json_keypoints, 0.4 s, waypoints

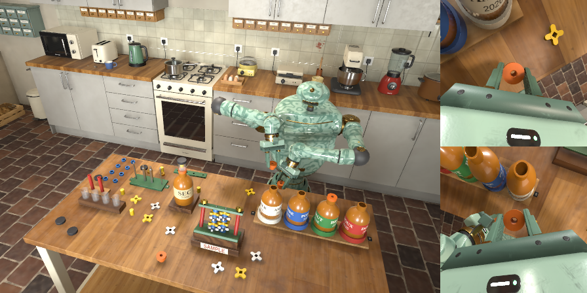R 435 -226 250, 37 11 -92, 30 -95 1, 40. L 391 -160 87, 20 -33 -92, -83 -56 2, 41. Base. Camera 1612 -468 1106, -84 -1 -54, -3 100 2
{"right": {"points": [391.3, -238.3, 360.6, 426.1, -196.7, 249.4, 444.5, -254.3, 250.0]}, "left": {"points": [366.7, -120.4, 197.5, 365.4, -176.5, 87.2, 415.9, -142.7, 86.2]}, "base": [0.0, 0.0, 0.000]}

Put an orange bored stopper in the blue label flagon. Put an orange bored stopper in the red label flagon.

{"right": {"points": [391.3, -238.3, 360.7, 432.1, -215.4, 249.7, 438.5, -235.3, 249.9]}, "left": {"points": [366.5, -120.3, 197.6, 369.6, -173.6, 87.1, 411.8, -145.3, 86.4]}, "base": [-3.1, 65.9, 0.041]}
